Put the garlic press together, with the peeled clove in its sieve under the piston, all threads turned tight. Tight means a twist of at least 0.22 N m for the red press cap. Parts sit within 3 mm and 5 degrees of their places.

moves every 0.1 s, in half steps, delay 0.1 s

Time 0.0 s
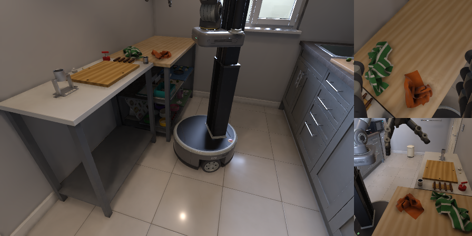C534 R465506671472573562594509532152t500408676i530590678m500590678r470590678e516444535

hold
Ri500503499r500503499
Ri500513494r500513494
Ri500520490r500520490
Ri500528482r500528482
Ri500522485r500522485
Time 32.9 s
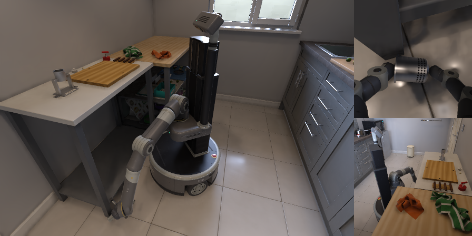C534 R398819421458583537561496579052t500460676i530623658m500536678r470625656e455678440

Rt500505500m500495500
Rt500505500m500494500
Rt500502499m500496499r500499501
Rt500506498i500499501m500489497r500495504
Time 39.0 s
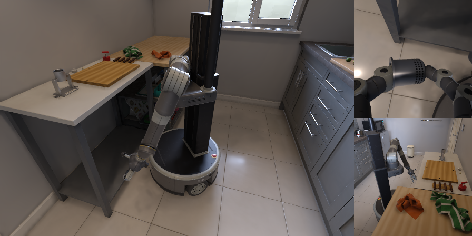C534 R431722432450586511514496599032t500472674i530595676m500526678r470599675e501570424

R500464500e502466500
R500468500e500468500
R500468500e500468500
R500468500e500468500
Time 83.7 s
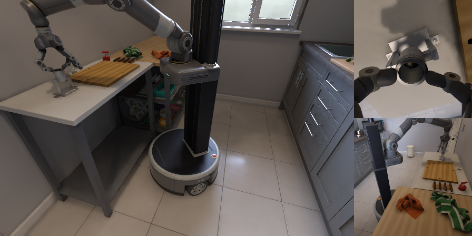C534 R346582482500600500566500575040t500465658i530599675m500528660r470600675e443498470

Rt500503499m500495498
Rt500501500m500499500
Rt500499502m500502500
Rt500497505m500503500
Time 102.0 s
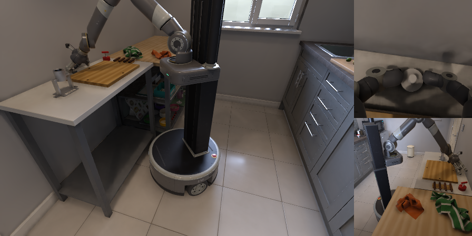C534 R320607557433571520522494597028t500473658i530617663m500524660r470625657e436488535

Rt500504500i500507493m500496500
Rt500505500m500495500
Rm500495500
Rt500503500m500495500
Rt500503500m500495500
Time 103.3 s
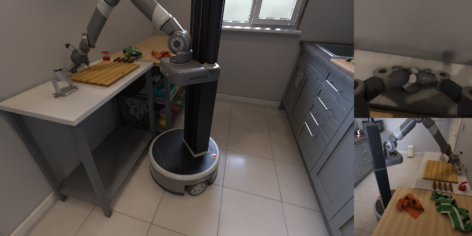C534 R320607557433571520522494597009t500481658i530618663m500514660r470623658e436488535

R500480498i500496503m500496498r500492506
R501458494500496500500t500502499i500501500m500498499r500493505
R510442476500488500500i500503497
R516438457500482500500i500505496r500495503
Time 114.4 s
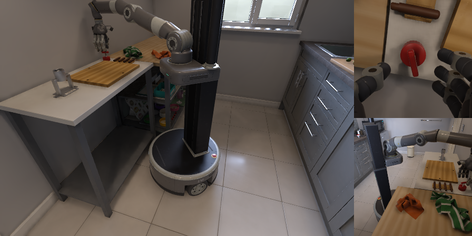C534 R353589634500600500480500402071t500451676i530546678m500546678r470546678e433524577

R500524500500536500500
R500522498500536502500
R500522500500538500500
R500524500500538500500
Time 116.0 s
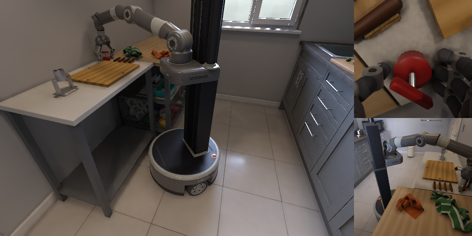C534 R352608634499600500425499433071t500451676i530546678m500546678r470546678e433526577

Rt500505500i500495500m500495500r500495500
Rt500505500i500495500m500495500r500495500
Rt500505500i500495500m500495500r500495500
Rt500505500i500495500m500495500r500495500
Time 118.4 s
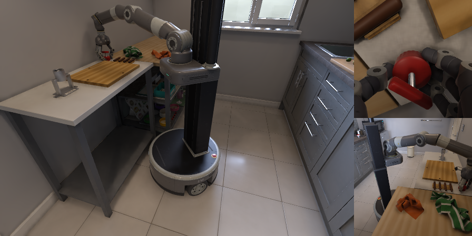C534 R352606634499600499425499433054t500459676i530522678m500536678r470520677e433525577

R499450467500494500500t500515497
R498446440500490500500
R497448417500486500500
R497454405500482498500e521422462
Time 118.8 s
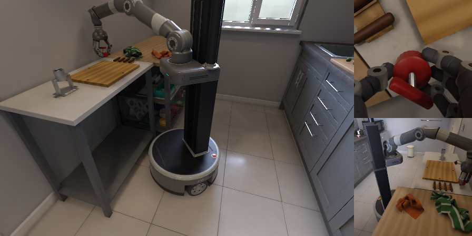C534 R352595622499600500431499428054t500459676i530522678m500536678r470520677e436510571

R496460401500482498500
R495462398498482500500
R495464396498482500500
R495466396500482500500
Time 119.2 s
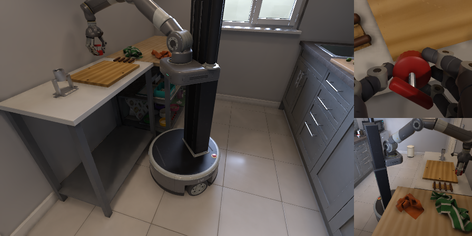C534 R351586599499600500442499419054t500459676i530522678m500536678r470520677e440495562

R495470396500482500500
R496472394499482498500
R496472394499482498500
R496472394500480500500
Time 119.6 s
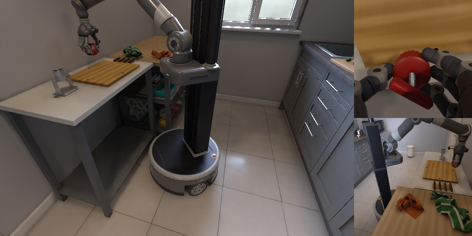C534 R350580575500600500454500411054t500459676i530522678m500536678r470520677e443486552

R495474396500480500500
R495476396498482500500
R496478394498482500500
R496478394500482500500
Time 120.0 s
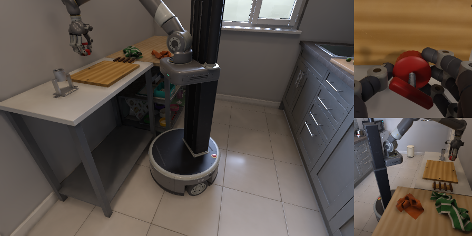C534 R349575552500600500468499405054t500459676i530522678m500536678r470520677e445481542

R496480394500482500500
R494482392498480500500
R496482394498480500500
R496484394500482500500
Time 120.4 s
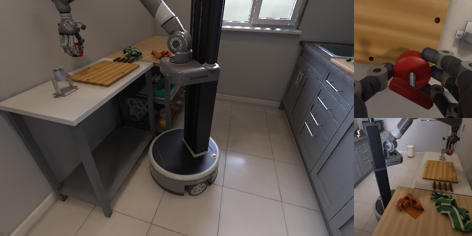C534 R348570528500600499482499402054t500459676i530522678m500536678r470520677e444479534

R496486392500482500500
R494488392500480500500
R494492394498480500500
R496496394498482500500e481514469
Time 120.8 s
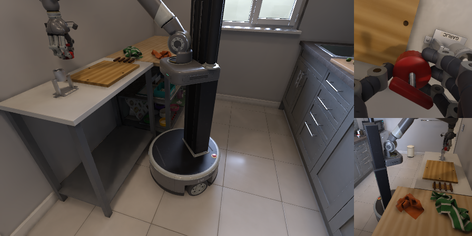C534 R347568503500600499497499400054t500459676i530522678m500536678r470520677e441481525

R495502396500482500500e479516466
R495510405500482500500e479518464
R497520432500488502500e483516476
R498524463500494502500
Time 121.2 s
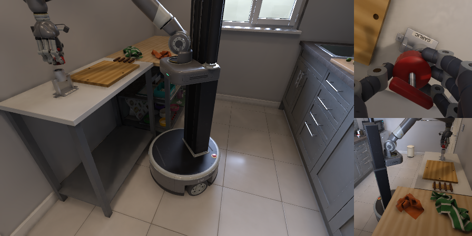C534 R346570483500600500509500400054t500459676i530522678m500536678r470520677e437484518

R501514486
R500504498
hold
hold
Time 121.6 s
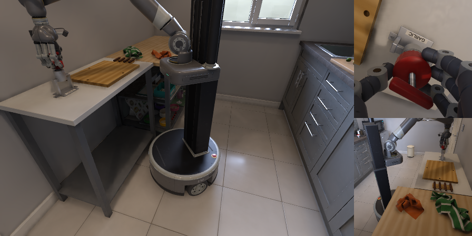C534 R346572481499600500510500401054t500459676i530522678m500536678r470520677e436485518

R496512499
R494524499
R496526499
R500518500
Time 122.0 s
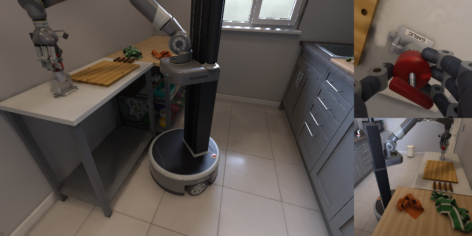C534 R345576481500600499510499401054t500459676i530522678m500536678r470520677e435487518

R502508500500504500500
R500504500500510500500
R500500500500528500500m500492498
R500500500500548500500
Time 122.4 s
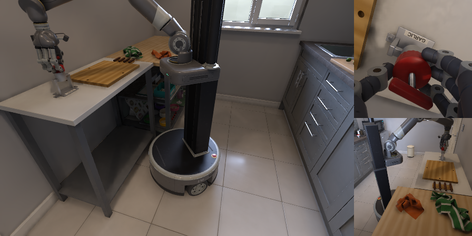C534 R345578481500600499499499400054t500459676i530522678m500536678r470520677e435487517

R498500501500564500500
R500500502500576500500
R500500502500582500500
R500500502500584500500
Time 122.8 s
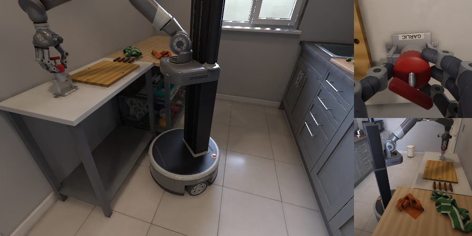C534 R345578481500600499446499416054t500459676i530522678m500536678r470520677e436486514

R500500502500582500500
R500500502500582500500
R500500502500582500500
R501500502500580500500
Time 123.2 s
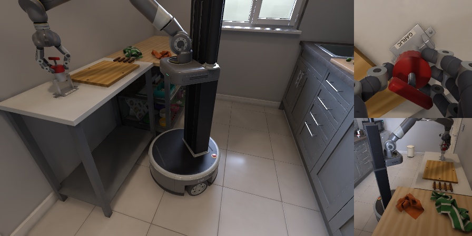C534 R345578482500600499406499465054t500459676i530522678m500536678r470520677e437485510

R501500502500570500500
R501500502500556500500
R500500502500532500500
hold
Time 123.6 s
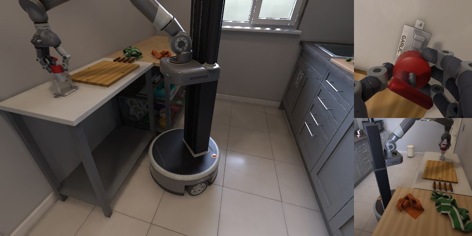C534 R345578482499600499400499507054t500459676i530522678m500536678r470519677e438485508

hold
Rt500511498i500493498m500494499r500496499
Rt500504500i500498500m500498500r500499500
Rt500499500i500501500m500501500r500501500
Rt500498500i500502500m500502500r500502500
Rt500497500i500503500m500503500r500504500
Rt500496500i500505500m500504500r500505500
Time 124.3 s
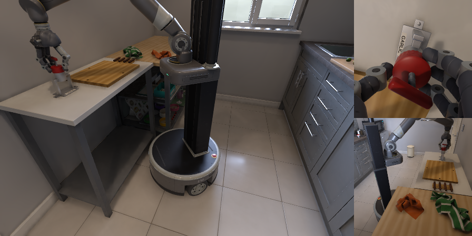C534 R345578482499600499400499507058t500456676i530524678m500538678r470521678e438485508

Rt500488500i500516500m500511500r500521500
Rt500490500i500524499m500508500r500523500
Rt500495500i500518499m500504500
Rt500502500i500509500r500509500
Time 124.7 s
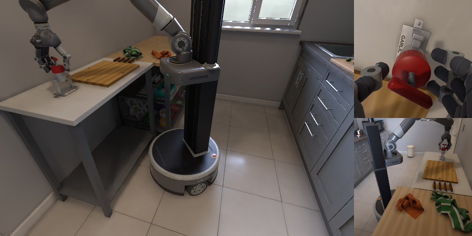C534 R345578482499600499400499507076t500447676i530544678m500546678r470543678e438485508

Rt500505500i500502500
hold
hold
R502496500
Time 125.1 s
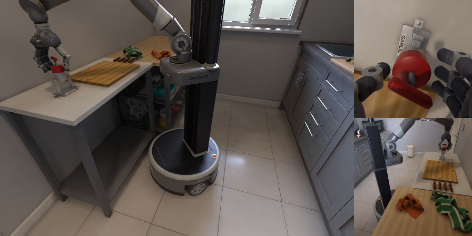C534 R345578482499600499400499507071t500451676i530546678m500546678r470545678e438485508

R502492500
R502474499
R501460494
R500462484
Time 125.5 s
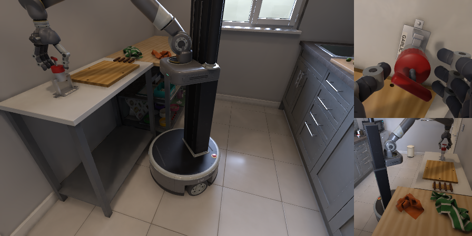C534 R345573482499600499400499507071t500452676i530546678m500546678r470545678e439483508

R494474472
R482482463
R472484463
R465488475
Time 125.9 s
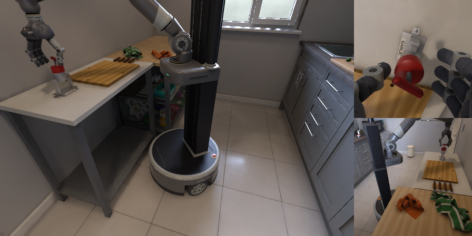C534 R342567474499600499400499507071t500452676i530546678m500546678r470545678e436487504

R461490493
R452492511
R447494525500500500500
R455498537
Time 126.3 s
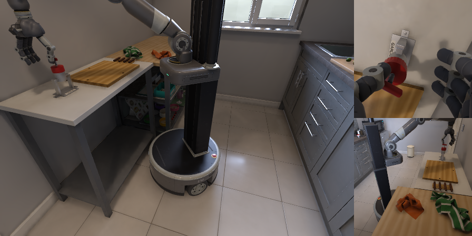C534 R331565476500600499400500506071t500452676i530546678m500546678r470545678e427499502

R466500548
R492500554
R516500553
R540500540
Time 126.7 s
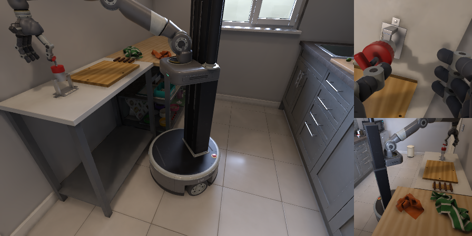C534 R329566487500600499400500507069t500454676i530546678m500546678r470545678e426499507

R556500517e551428526
R557500486t500498500
R543500463t500497500
R518500447
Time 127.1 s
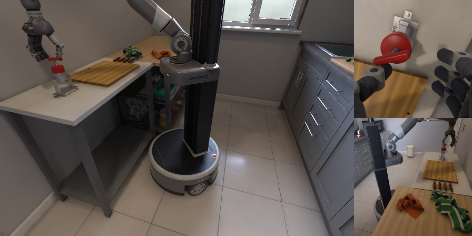C534 R339566486499600499400499507069t500454676i530546678m500546678r470545678e435487509

R495500443
R470502454t500498500
R452502475
R446502502
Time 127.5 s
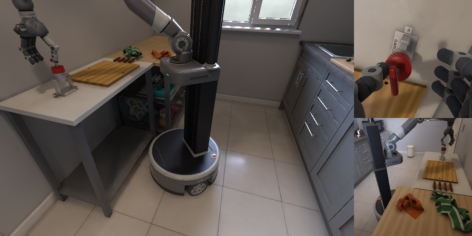C534 R334566476500600500400500506073t500449676i530546678m500546678r470545678e429495503

R451502528t500502500
R470502549t500503500
R493502558t500504500
R520500556t500504500
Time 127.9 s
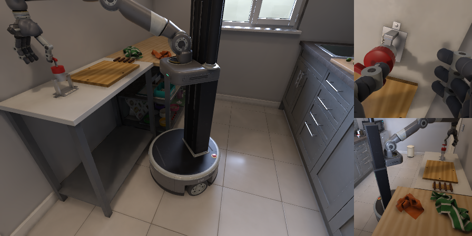C534 R328566484500600499400500507070t500452676i530546678m500546678r470545678e424502505

R544500541
R557500511
R555500482t500498500
R538500460
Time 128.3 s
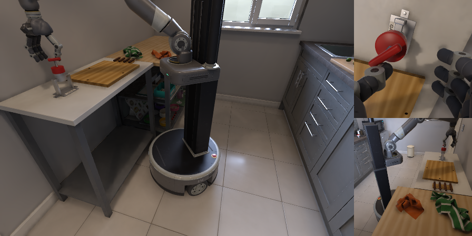C534 R338567487499600499400499507068t500455676i530546678m500546678r470545678e434488509

R517500446t500497500
R490502446t500497500
R467502457t500497500
R449502480
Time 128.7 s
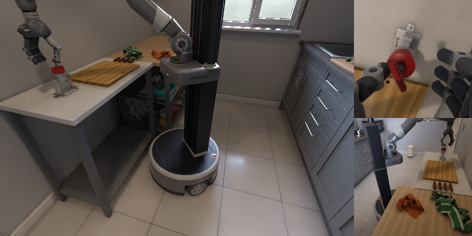C534 R337567477500600499400500506072t500451676i530546678m500546678r470545678e432492504

R443502505
R456502531t500502500
R474502549t500503500
R499500559t500504500
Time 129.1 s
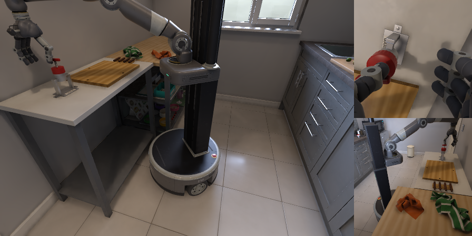C534 R328567481500600499400500507073t500450676i530546678m500546678r470545678e424503504

R524502557
R546500533
R558500507
R552500477
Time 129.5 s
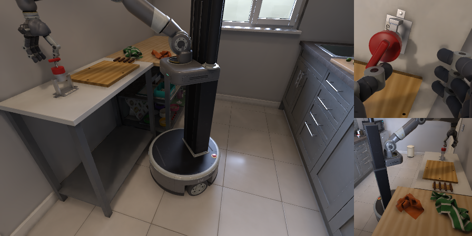C534 R335567489499600499400499507068t500454676i530546678m500546678r470545678e432490509

R539500458t500498501
R513500445t500497501
R488500446
R470502462
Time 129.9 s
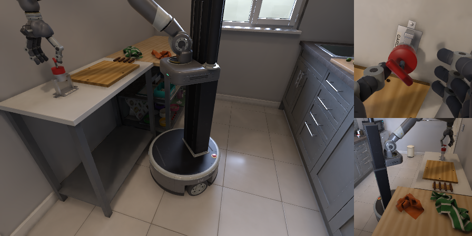C534 R339567478499600499400499506071t500452677i530546678m500546678r470545678e434489505

R461504481
R466502496
R474500506t500501499
R478500513t500502499
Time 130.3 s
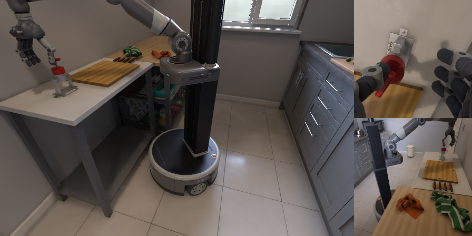C534 R332568476500600499400500506075t500448677i530546678m500546678r470545678e427498502

R477500517t500505499
R477500519t500507499
R476500523t500510499
R480498522t500514499
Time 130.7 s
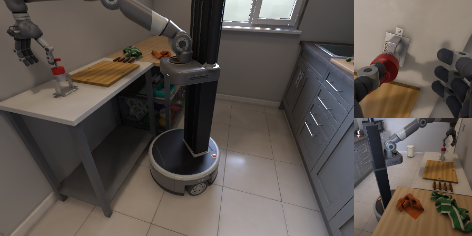C534 R329568477500600499400501507082t500441676i530546678m500546678r470545678e424503502

R485498521t500518499
Rt500521499
Rt500524499
Rt500526498
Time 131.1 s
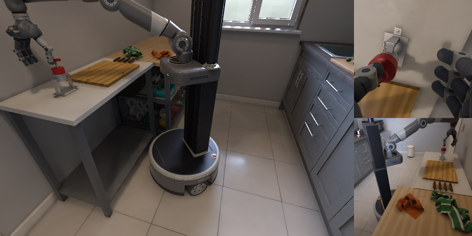C534 R329568477500600498400500508083t500440676i530546678m500546678r470545678e424504502

Rt500528498
Rt500530497
R491500510t500532497
R500500498t500533496
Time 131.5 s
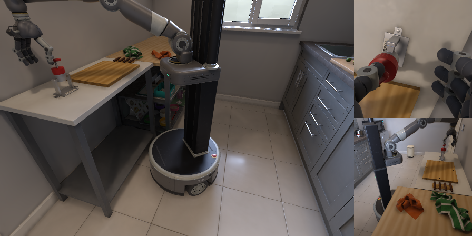C534 R329568477500600499400500509079t500444676i530546678m500546678r470545678e424503502

R506492491t500533495
R506478493t500529495
R508454502
R519432508t500509498
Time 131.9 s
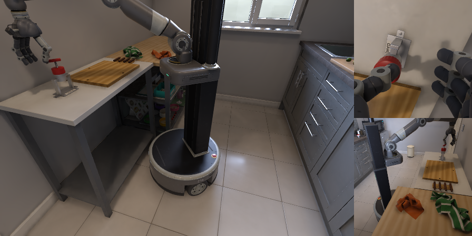C534 R331563475499600499400500507049t500473672i530546678m500546678r470545678e427499501

R533420508t500485503
R547420511t500478504e539444517
R558430517t500479503
R567446522
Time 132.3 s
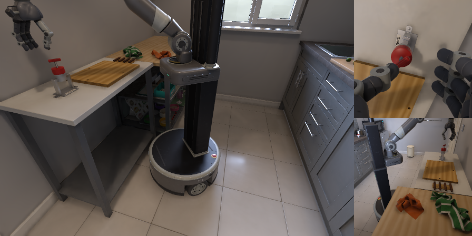C534 R341546478499600499400499507064t500458675i530546678m500546678r470545678e436487505

R564464517
R548478513
R528490511
hold
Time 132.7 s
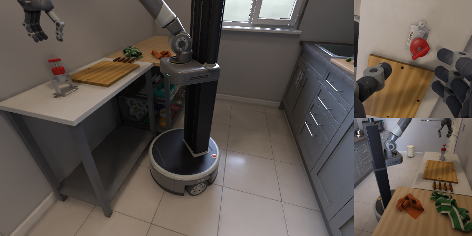C534 R352540481499600499400499506070t500453675i530546678m500546678r470545678e447476508

hold
hold
hold
hold
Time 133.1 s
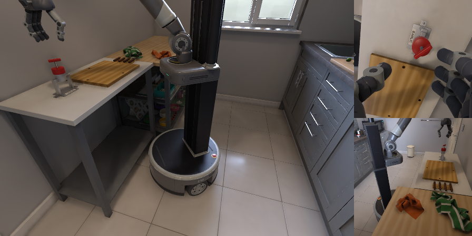C534 R352540481500600499400500507070t500453675i530546678m500546678r470545678e447476508

hold
hold
hold
hold
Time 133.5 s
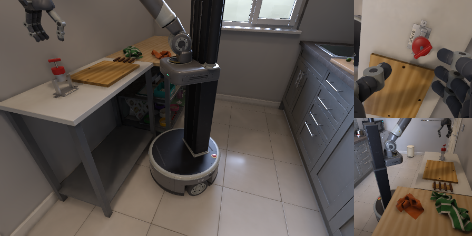C534 R352540481500600499400500507070t500453675i530546678m500546678r470545678e447476508

hold
hold
hold
hold
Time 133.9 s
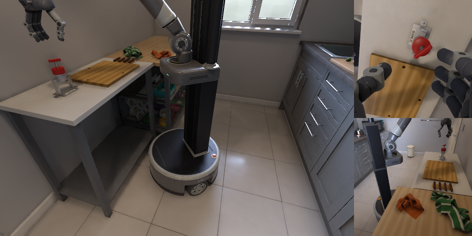C534 R352540481500600499400500507070t500453675i530546678m500546678r470545678e447476508

done
